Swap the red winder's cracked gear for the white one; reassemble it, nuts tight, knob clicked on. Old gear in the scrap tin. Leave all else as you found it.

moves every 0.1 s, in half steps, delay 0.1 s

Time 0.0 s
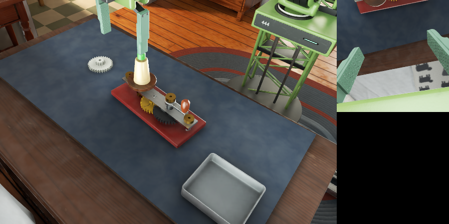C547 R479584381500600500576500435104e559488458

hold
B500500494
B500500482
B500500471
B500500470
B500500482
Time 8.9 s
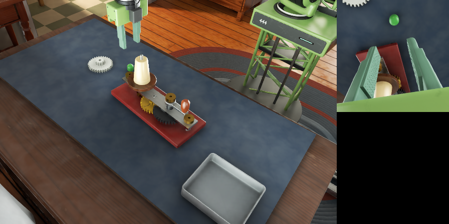C547 R476621433500600500571500570050e549482480

R530462414500500500528
R529462416
R528464422
R527468430
R519476447
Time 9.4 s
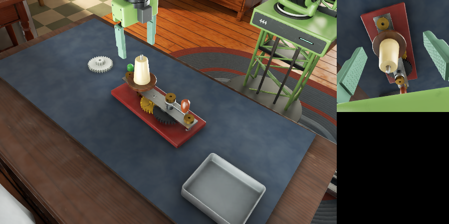C547 R484610411500600501571500570092e558481471

R511484466
R506492483
hold
hold
hold
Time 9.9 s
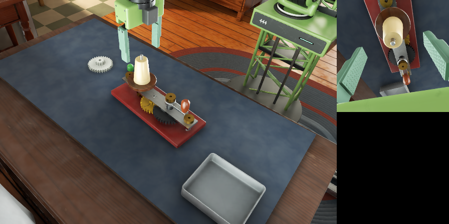C547 R487606403500600500571500570092e560481467

hold
R500518500
R500536500
R498548500
R500548500
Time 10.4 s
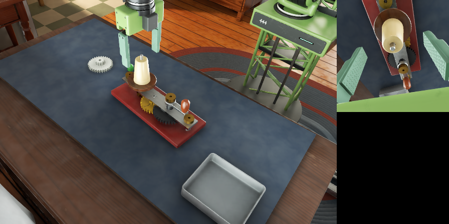C547 R487612403500600500571500570092e559483466

R500552500
R500552500
R500550500
R500548500
R500542500
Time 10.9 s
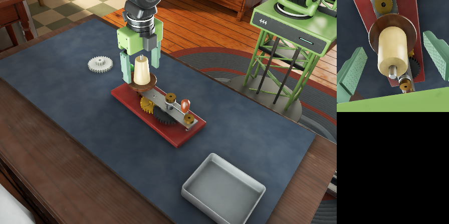C547 R487624403500600500571500570092e555488462

R500532500
R500518500
hold
hold
R500500500500500500460
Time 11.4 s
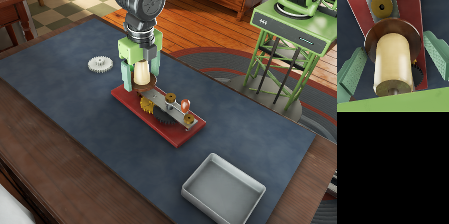C547 R487631403500600500571500570092e552492460

R500500500500500500460
R500500500500500500460
R500500500500500500460
R500500500500500500490
R500498500500500500490
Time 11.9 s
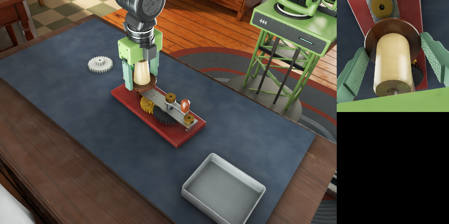C547 R487631403500600500571500570083e552492460

R500498500500500500490
R500500500
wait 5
R500476500
R500450500
R500426500
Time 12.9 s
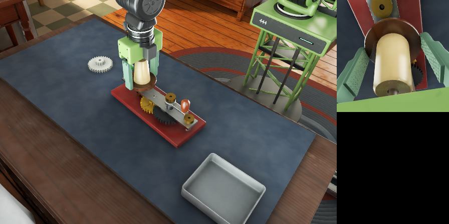C547 R487630403500600500571500570082e553491461

R500416500
R500408500
R500408500
R498414500500504500500
R495424497500512500500
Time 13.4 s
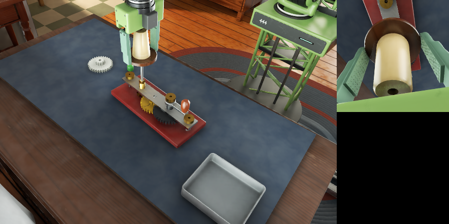C547 R487607403500600500571500570082e560481467

R486456491500528500500
R475492485500546500500
R466518479500562500500
R462528478500572500500
R458534475500576500500
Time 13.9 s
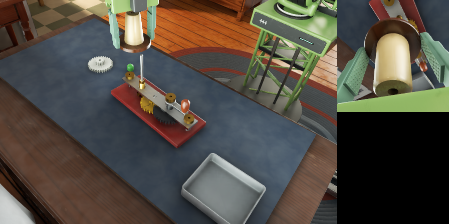C547 R482598400500600500590500543082e559482467

R458534477500576500500
R458534475500578500500
R460534476500578502500
R458534477500578502500
R458532477500578502500
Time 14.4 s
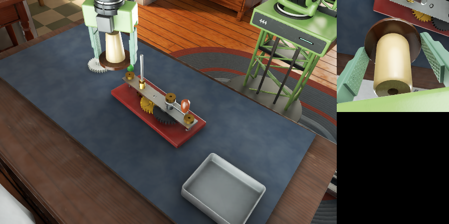C547 R470607393500600501596500472082e549493460

R458534477500578500500
R460532476500578500500
R460532476498578502500
R460536478500576502500
R465546481500566500500
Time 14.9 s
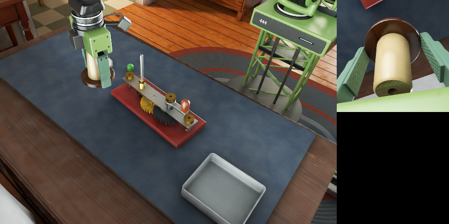C547 R459616387500600500552500415082e540506454

R473560482500550500500
R486566491500528502500
R495568497500512500500
R500568500
R500568500
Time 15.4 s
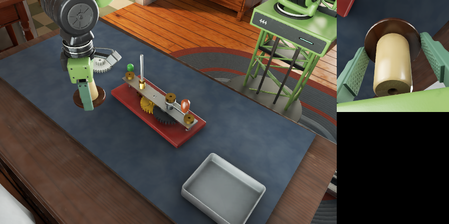C547 R453632384500600501515501401082e533519449

R502558500
R500550500
R500536500
R500524500
R500512500
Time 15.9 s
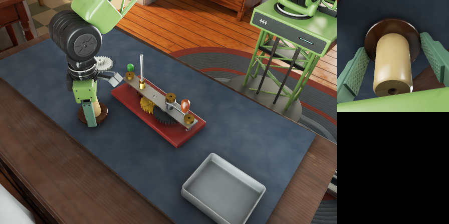C547 R453647384501600501515501401082e530526447

R500504500500500502510
hold
R500500500500500500500
R500498500
hold
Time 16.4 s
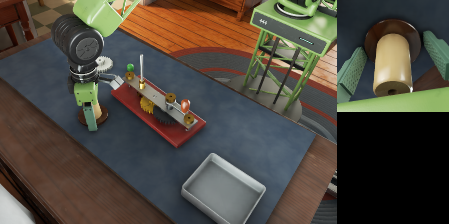C547 R453649384500600500515500401092e530526447

hold
hold
R500478500
R500450500
R500426500
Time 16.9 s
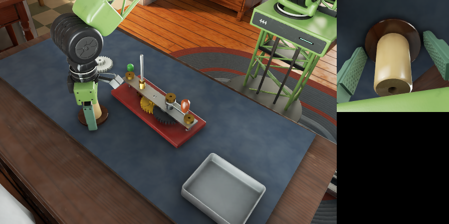C547 R453647384500600500515500401092e530525447

R500416500
R502410500
R504412499500504500460
R518428500500522500460
R535448499500542500460
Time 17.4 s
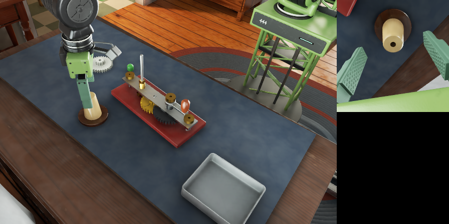C547 R453625384500600500514500401090e535515451

R551464500500558500460
R559480500500570498471
R563486501500574498500
R564488499500574500500
R566486499500574500500
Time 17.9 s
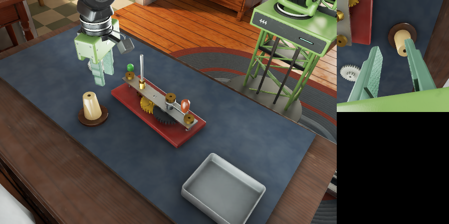C547 R467616383500600500460500408036e545503453

R564486499500574500500
R564488499500574500500
R564486499500574500500
R563486501500574498500
R562486498500574498500
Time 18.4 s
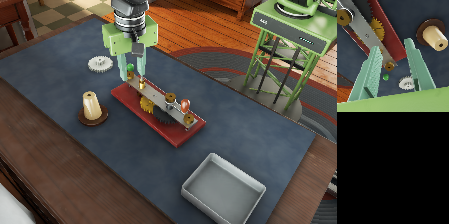C547 R484612383500600500410500456036e557492454

R564486499500576500500
R564486499500576500500
R561492500500572500500
R553502499500562500500
R539524500500546498500
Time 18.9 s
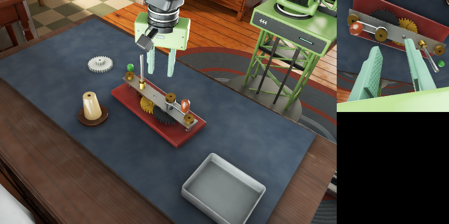C547 R501609382500600500403500524036e567484455

R520556500500526498500
R506568499500510500500
R502552500500502500500
R502528500500500500500
R498514500
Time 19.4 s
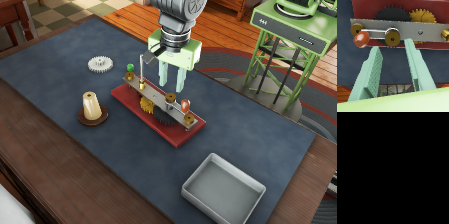C547 R507621382500600500411500546036e567487452

R500504500
hold
hold
R500502500
R500518500
R500536500
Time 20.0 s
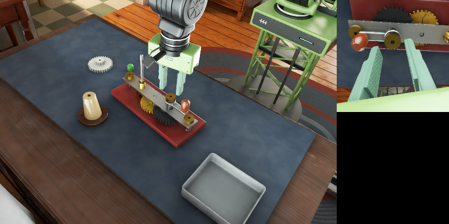C547 R507623382500600500411500546036e567488451

R500540500
R502532500
R500518500
hold
R500500500
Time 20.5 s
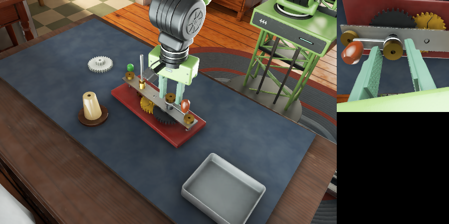C547 R507631382500600500411500546036e564491448

R500500500500500500464
hold
hold
hold
hold
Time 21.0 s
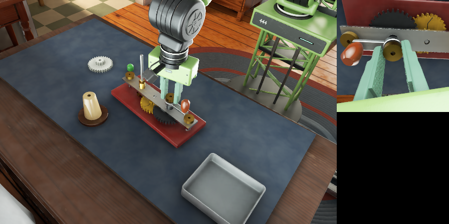C547 R507631382500600500411500546027e564492448

hold
hold
hold
R500500500500466500500
R500500500500432500500
R500500500500420500500
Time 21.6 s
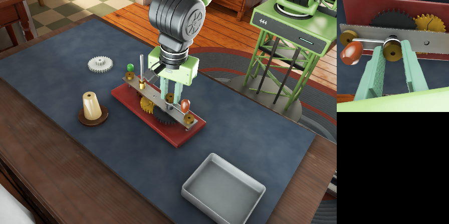C547 R507631382500600500407500537026e564492448

R500500500500418500500
R500500500500418500500
R500500500500418500500
R500500500500418500500
R500500500500418500500
